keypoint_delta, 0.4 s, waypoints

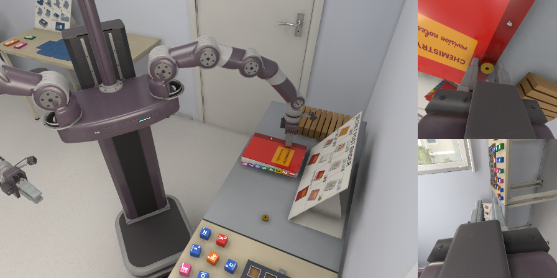R -607 796 642, 84 19 -51, -22 98 0, 17. L 320 957 1054, 0 100 -1, 21 1 98, 36. Base. Camera 1016, -3 66 75, 100 5 0

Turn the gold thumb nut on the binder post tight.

R500500500500500500500500500 L500500500516499470484500530 B500500500
